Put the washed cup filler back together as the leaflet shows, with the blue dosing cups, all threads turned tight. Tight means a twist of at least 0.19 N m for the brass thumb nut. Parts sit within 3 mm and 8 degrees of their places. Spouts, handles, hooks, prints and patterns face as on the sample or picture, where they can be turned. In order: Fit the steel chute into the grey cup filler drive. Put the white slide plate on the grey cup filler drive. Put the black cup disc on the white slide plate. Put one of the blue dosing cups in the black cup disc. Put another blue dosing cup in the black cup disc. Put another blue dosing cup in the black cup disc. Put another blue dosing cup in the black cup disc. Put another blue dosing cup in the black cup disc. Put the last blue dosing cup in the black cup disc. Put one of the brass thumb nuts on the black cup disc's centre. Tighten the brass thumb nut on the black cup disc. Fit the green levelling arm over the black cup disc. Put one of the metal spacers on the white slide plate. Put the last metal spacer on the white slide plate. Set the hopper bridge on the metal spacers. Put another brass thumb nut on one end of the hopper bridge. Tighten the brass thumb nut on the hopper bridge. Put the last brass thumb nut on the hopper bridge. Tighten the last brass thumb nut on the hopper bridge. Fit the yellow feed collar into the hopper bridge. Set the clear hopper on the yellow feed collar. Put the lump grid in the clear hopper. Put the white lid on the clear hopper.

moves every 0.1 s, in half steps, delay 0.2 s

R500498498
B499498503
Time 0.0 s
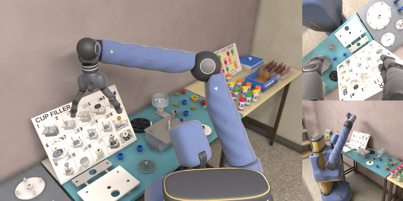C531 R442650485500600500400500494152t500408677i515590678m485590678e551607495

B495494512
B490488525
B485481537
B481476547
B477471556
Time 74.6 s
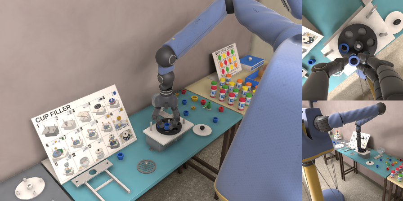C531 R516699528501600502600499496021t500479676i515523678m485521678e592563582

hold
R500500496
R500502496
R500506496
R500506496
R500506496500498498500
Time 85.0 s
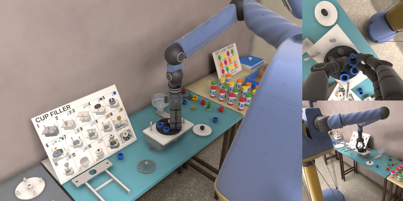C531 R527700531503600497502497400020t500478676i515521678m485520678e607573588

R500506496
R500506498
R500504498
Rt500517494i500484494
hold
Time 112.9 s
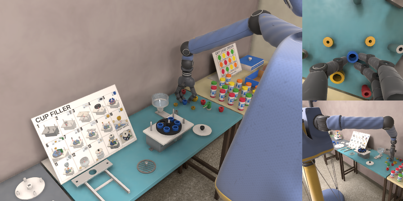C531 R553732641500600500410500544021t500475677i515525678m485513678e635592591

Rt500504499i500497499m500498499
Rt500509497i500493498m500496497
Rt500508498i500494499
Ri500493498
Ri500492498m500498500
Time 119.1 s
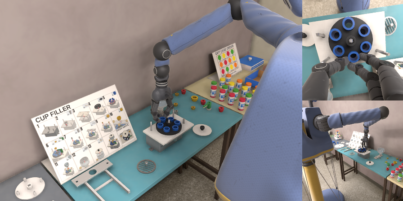C531 R511703550500600492415496448010t500479676i515527679m485496673e604572587

Rm500523503
Rt500497501i500501500m500522504
R500494498i500497500m500516503
R500478502500498500500i500494500
R505466512500494500500t500499500i500496500m500505501e514480500
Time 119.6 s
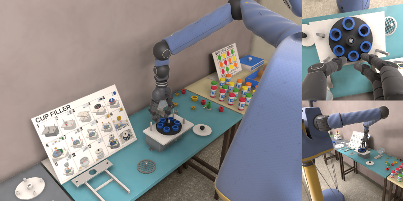C531 R511703550500600492415496448031t500472676i515532678m485520676e604572587

R515472543500486500500e524476501
R524484572502478500500
R527492588502474502500
R528494594502472502500m500501500
R530496595502472500500e530490503
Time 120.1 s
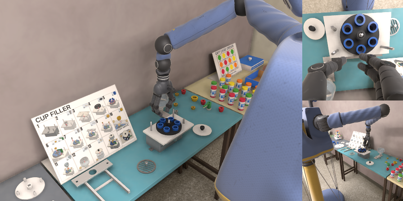C531 R514697562500600493422496438033t500471677i515527678m485526678e612567588

R530496591502472500500e526488501
R530496591504472502500e524492501
R530496591504472502500e522496502
R530496593504474502500e514496500
R528500592504474502500e519518504
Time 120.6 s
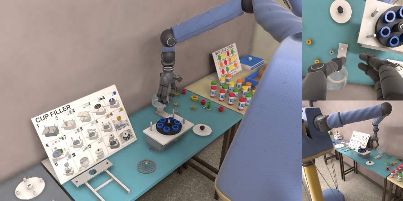C531 R523697589501600495442496419033t500471677i515527678m485527678e621564588

R528504592504472502500e517530506
R530512589504472500500e509528505
R529522587504472500500e500526504
R527534582504472502500e501546506
R524550574504472502500e499554506
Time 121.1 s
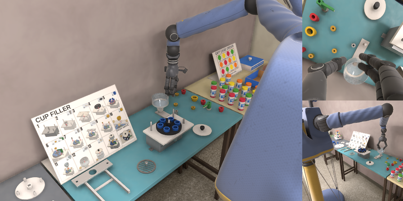C531 R531700615501600496465497406033t500471677i515527678m485527678e625568589

R523566562504474502500e484546504
R514574541504474502500e478548502
R509574523504476502500e488564503
R503558508504482502500e492562501
R502538500502490502500e492536501
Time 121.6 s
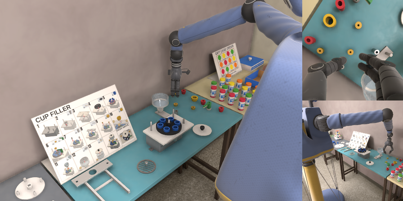C531 R536717633501600498490498400033t500471677i515527678m485527678e623581590

R500516496502496502500e492518497
R500502496502498500500
hold
hold
R502514496
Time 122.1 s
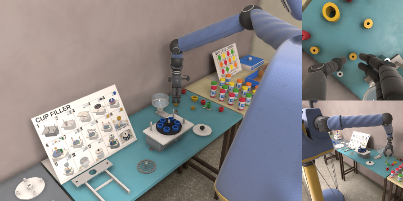C531 R536724634500600500497500400033t500471677i515527678m485527678e623585590

R500528498t500504499i500496499m500497499
R500532498t500502500i500498500m500498500
R500528498t500505499i500496499m500497500
R502522496t500500501i500500501m500500501
R500514496i500501500
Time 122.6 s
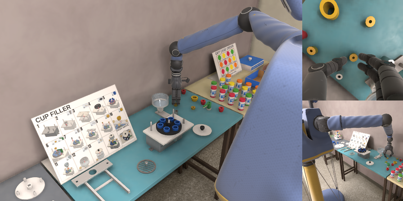C531 R536730634500600499497499400029t500474676i515525678m485525677e621590590

hold
R500500498t500499500
hold
Rt500505500i500496500m500495500
hold
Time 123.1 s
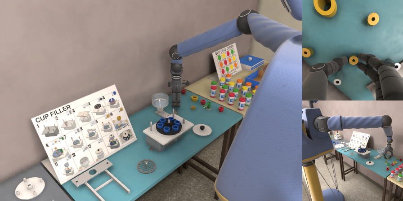C531 R536733634500600500497500400029t500474677i515525678m485525678e620591590

Rt500505500i500496500m500495500
Rt500505500i500496500m500495500
Rt500505500i500496500m500495500
Rt500501500i500501500m500495500
Ri500501500m500494500
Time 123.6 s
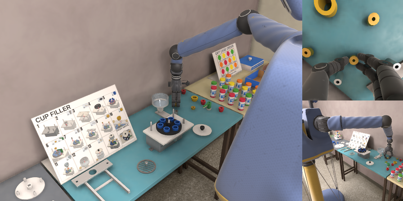C531 R536733634500600500497500400018t500479677i515521678m485519678e621591590

Rm500494500
Rm500493499
Rm500496499
R502500498500502500500t500508497i500495498m500494497
Rt500515495i500490497m500490496
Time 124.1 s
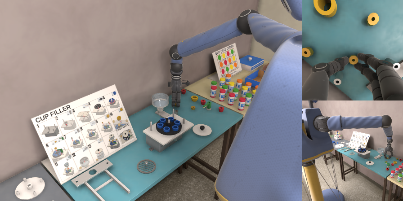C531 R536733634500600500497500400017t500478677i515522678m485515679e621591590

Rt500519492i500486495m500487494
R500498496
Rm500487495
hold
hold
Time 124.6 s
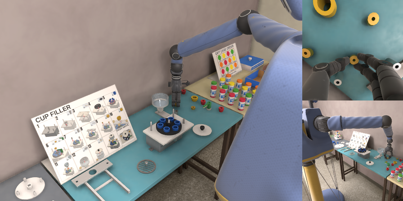C531 R536734634500600500497500400013t500482676i515521678m485513678e621591590

R500478496500496500500
R500456496500492500500
R499428494500484500500
R499410488500474500500
R498402480500468500500e520460500
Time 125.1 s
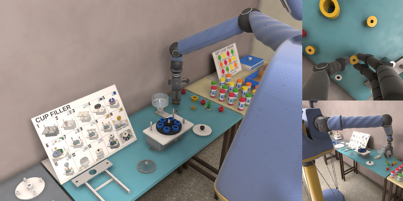C531 R536725633500600500503500400013t500482676i515521678m485513678e623586591

R497404472500466500500e516462498
R494408462500464498500e512458497
R488412449500464498500e510452495
R487424433498466498500
R486436421498466498500
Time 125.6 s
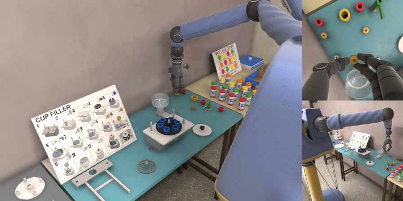C531 R535700625499600501536501407013t500482676i515521678m485513678e630572590

R484452411498464500500
R484466405498464500500
R483480401498466498500
R481488401500466498500e484488498
R481494399500464500500e477486496
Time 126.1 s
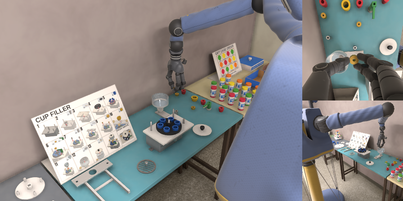C531 R531689601500600500564500423013t500482676i515521678m485513678e632564589

R481496397498464500500e474490497
R481496399498466500500e476496499
R481496399498466500500e474498499
R483498399498466500500e468498497
R483498399498466500500e459494494
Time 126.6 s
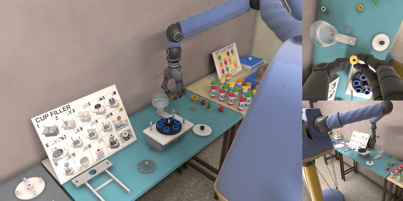C531 R526688574499600501586501449013t500482676i515521678m485513678e625560588

R481498397498464500500
R481496399498464500500
R484500403500466500500
R485502413500470500500
R489508435498478498500
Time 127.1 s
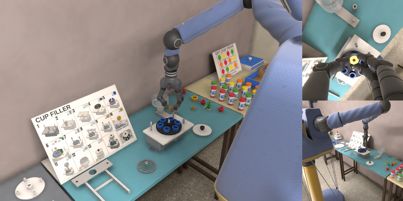C531 R521689547499600501598501480013t500482676i515521678m485513678e612558586

R494510460498486500500
R498506482e490504497
R501500494500498500500t500516494i500485495
hold
hold
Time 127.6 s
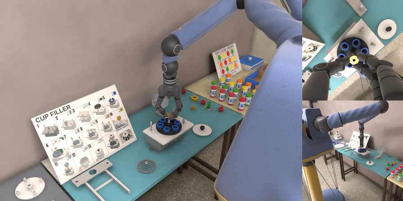C531 R520691538500600500600500492013t500482676i515521678m485513678e605558584

R498496496
R496500496
R494504497
R496506496
R500508496
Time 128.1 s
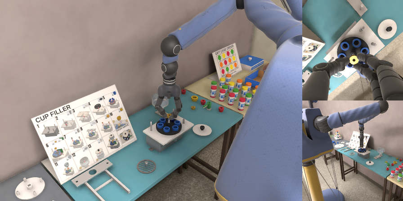C531 R519692538500600500600500492013t500481676i515521678m485513678e604559584

R502508498
R502508498
R500508496498500500500
R500508496
R500508498
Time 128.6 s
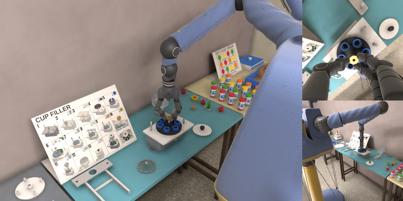C531 R519695538500600499600500492013t500481676i515521678m485513678e604561585

R500508496
R500508496
R500506496
R500496496
hold
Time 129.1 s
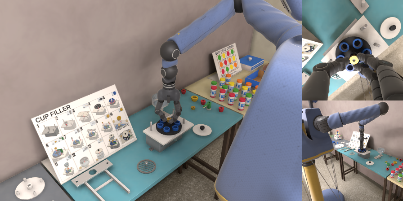C531 R519697538500600499600500492013t500481676i515521678m485513678e603563585

hold
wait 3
R498498498502538500500
R496498500502576498500t500514494i500486495m500490496
R496498500500588500500i500487495m500491496e509518505
R496498500500590500500t500512495i500488496m500491497
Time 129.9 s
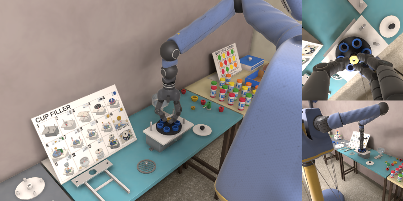C531 R519697538500600500596500473013t500481676i515521678m485513678e603565585

R498498500500590500500
R498498500502590500500t500511496i500488496m500492497e511524507
R498498500502592500500i500489496e509518505
R500498500500592500500
R500498500500590500500m500493497e513518505
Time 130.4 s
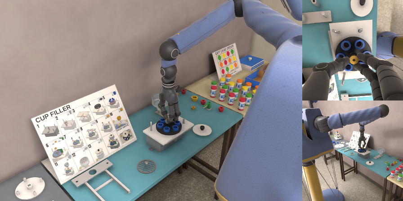C531 R518697539500600499543499410013t500481676i515521678m485513678e605569587

R500498500502592500500
R500498500502592500500t500511496
R500498498500590500500e508518503
R502498498500590500500
R502498498500592500500
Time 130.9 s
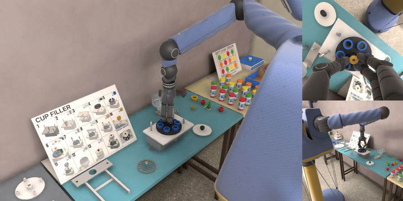C531 R519697540500600499460499409013t500481677i515520677m485512678e608574588

R502498498500592500500e510518503
R502498498502592500500
R502498496502592500500e500490498
R502498496500590500500e502480498
R502498496500590500500
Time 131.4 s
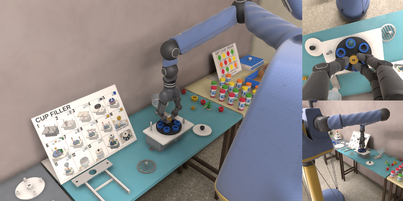C531 R520697540500600500404500471013t500480677i515520677m485512678e609575588

R502500496500592500500t500509497i500493498m500496499e506512501
R501500494500592500500t500503499i500498500m500499500
R499498494500584500500t500499500i500501500m500501500
R500500496500554500500t500498500i500502500m500502500
R500500496t500497500i500503500m500503500
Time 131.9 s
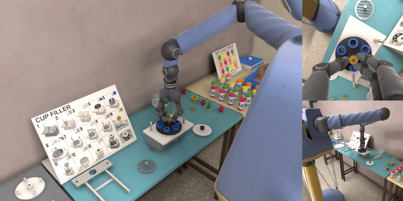C531 R521697539500600499415500552015t500479677i515520677m485513678e610577588

Rt500496500i500505500m500505500
Rt500493499i500508500m500514500
Rt500496500i500505501
Ri500501500m500508500
hold
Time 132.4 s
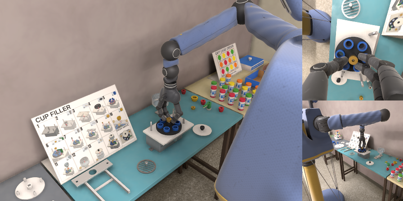C531 R521697539500600499424501565029t500473677i515527677m485522678e610578588

R502498498i500498500
hold
hold
R500498496
hold
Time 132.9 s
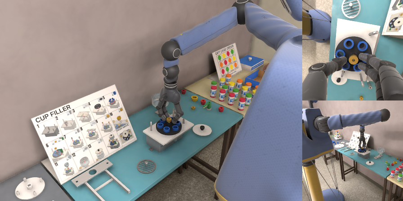C531 R521697539500600499424501565032t500472677i515526678m485527678e610578588

R498498496
R497498492
R497498492
R497500494
hold
R500502498
R502502498500480500500e502494500
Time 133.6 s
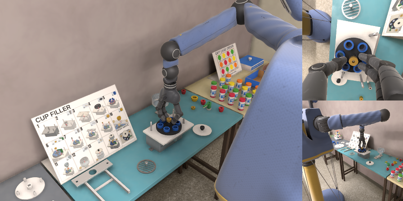C531 R520698538500600499424501565032t500472677i515526678m485527678e609578588

R502500498500440500500
R500496498500414500500
R500496500500408500500e498486498
R500496500500406500500
R500496500500404502500e498486496
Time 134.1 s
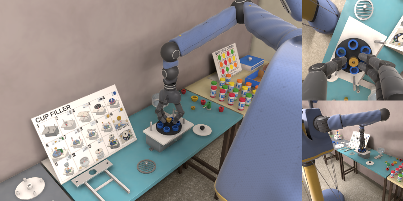C531 R520698538500600499403500523032t500472677i515526678m485527678e608575588

R500498498500406502500
R500496500500406500500e496486496
R498498498500406500500
R496498498500406500500e500486500
R500498498500406500500
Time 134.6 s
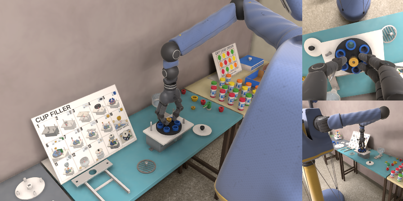C531 R520698539500600499422500438032t500472677i515526678m485527678e607571587

R500496498500406500500e496484496
R498496496500406500500
R498496496500406500500e498484498
R498498496498406500500
R498498498498406500500e500484498
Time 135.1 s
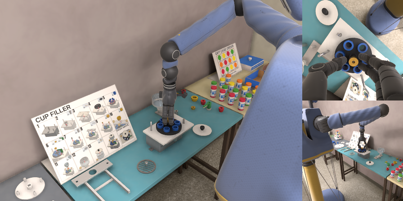C531 R520698539500600500500500400032t500472677i515526678m485527678e605566586

R498498498500406502500
R498496496500404502500e493482495
R499496494500404500500
R500496496500408500500
R502498496500408500500e493486495
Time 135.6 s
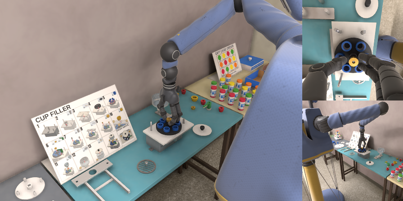C531 R519698539500600499579499439032t500472677i515526678m485527678e602560584

R499498494500406502500
R499496494500406502500e495482494
R502496496500406500500
R500496496500406500500e495482494
R502498496500406500500
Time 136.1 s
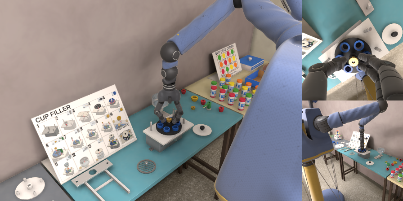C531 R519698538500600500597500523032t500472677i515526678m485527678e600555582

R502498496498404500500e493482493
R502498496498404500500t500505499i500497500m500497500
R500496496500408500500t500506499i500495500m500495500
R502496498500406500500t500506499e491480491
R502496498500404500500t500505500i500495500m500495500
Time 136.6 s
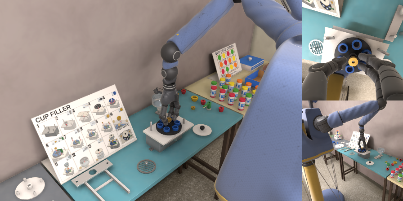C531 R520698538500600499542501591029t500474677i515525678m485526678e597550580

R502496498500406502500t500504500i500495500m500495500
R502498498500422502500t500499500i500495500m500495500e497484494
R502498498500458500500i500495500m500495500
Rt500501500i500500499m500499500
Rt500508497i500496498m500496498
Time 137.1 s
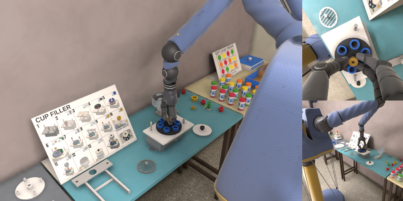C531 R520698538500600500464500593019t500478677i515518678m485519678e595544578

Rt500516494i500491496m500491496
R500498496500516500500t500519492i500487495m500488495e516528514
R498496496500552500500t500515494i500489496m500490496e527554525
R500496498500582500500t500513496m500491497
R498496498500592500500t500512496i500490497
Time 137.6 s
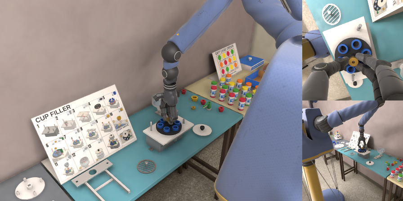C531 R520698538500600499472501596014t500481676i515517677m485517677e598549580

R498496498502594498500t500512496i500491497m500493498
R498498498502596498500e509520509
R500496498502594500500t500511496
R500496498502592500500
R500498498500594500500i500492497e513520509
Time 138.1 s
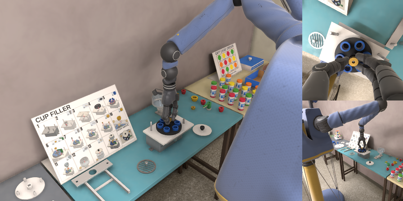C531 R520698538500600499556501583014t500480676i515517677m485517678e600556583

R500498498500594500500
R502496498502594500500
R502496498502594498500
R502498498500592498500e507520505
R502496498500594500500
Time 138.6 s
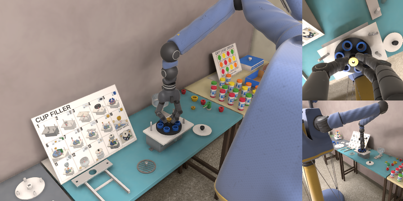C531 R519698538500600499600500508014t500480676i515517677m485517677e603562585

R502496498502594500500
R502498496502594500500e507522505
R502498496500592500500
R502496496500592498500e509518505
R504496496500590498500e504502502
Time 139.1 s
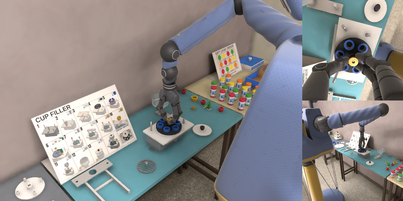C531 R519698539500600500569500427014t500480676i515517677m485517678e605567586

R502498496500590500500e502500500
R502496496502592500500
R503496494500594498500m500494498e506516503
R501498494500594498500
R501496494500594500500
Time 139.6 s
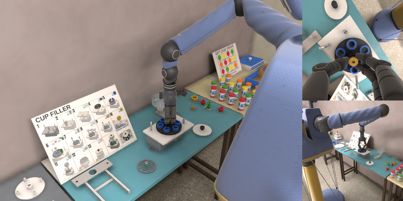C531 R520698539500600500488500401014t500480676i515517677m485517678e606569587

R501496494500592500500e511520505
R501496494500594500500
R499496494502594500500e506514503
R499496494500594500500
R499496494500592498500
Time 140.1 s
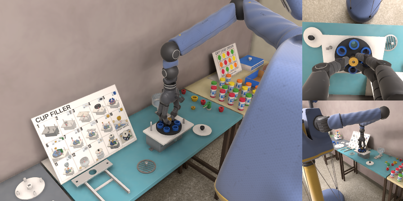C531 R520698539500600499415499448014t500480676i515517677m485517678e608573588

R499496494500594498500e502516502
R499496494502594500500t500507498i500495499m500496499
R499496494502594500500t500501500i500499500m500499500
R499496494500586500500t500499500i500501500m500501500e508514503
R500498496500554500500t500498500i500502500m500502500
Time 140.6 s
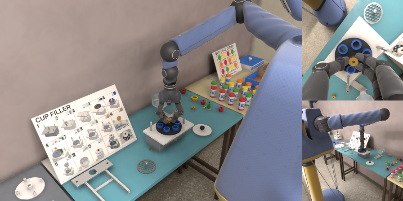C531 R520698538500600500406500533015t500480677i515518678m485517678e608578588

R500498496500518500500t500496499i500504499m500503499
Rt500494500i500507500m500507500
Ri500507500m500508500
Rm500506500
Rm500502500
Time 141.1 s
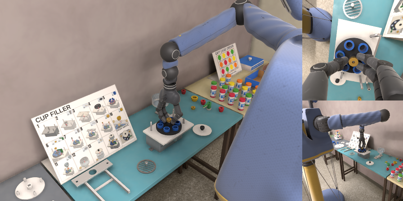C531 R520698538500600499422501562026t500474676i515523678m485523678e609578588

R500496500e500492498
R502496500500492500500e498474496
R502496500500462500500e498466496
R500496500500432502500
R500498498500416500500e498486498
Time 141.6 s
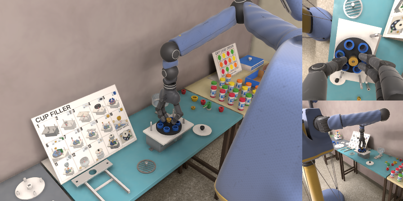C531 R521698538500600499418501557031t500473677i515526678m485527678e608573588

R500498498500410500500e498482498
R498496498500406500500
R502498500500406500500e500486498
R500496500500408500500
R498496498500410500500
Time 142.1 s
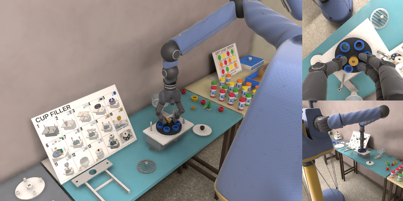C531 R520698539500600499402500478031t500473677i515526678m485527678e606568587

R500498498500412500500
R500498498498412500500
R498496498498410500500
R498496498500406502500
R498498498500406502500
